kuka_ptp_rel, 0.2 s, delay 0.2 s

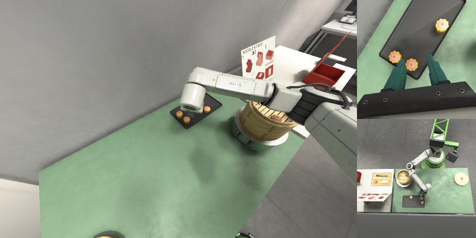R joints 54 71 -93 103 -141 89 84, 862 -67 115, 43 -30 -85, -58 -82 0, 45. Torso joints 463. Base. Head -24 52. Camera 511 165 577, 56 -25 -79, -41 -91 0

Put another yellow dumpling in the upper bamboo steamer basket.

PTP_REL {A1 -0.54, A2 -0.50, A3 -0.24, A4 -0.95, A5 -0.52, A6 -0.54, A7 0.05}
